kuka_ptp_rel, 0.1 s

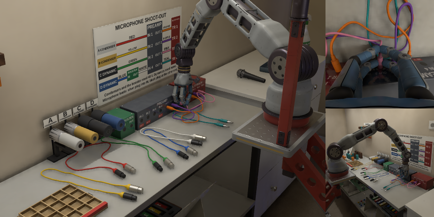R joints 20 60 85 7 40 -115, 780 -188 51, -5 10 -99, 0 99 10, 0, tips 19 -5 147, 18 6 147, -18 12 145, -18 -11 145. Torso joints 549. Base. Camera -308 1360 866, 56 -72 -41, -79 -62 0

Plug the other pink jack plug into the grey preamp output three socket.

PTP_REL {A1 0.06, A2 -0.18, A3 0.45, A4 0.04, A5 -0.27, A6 -0.11}
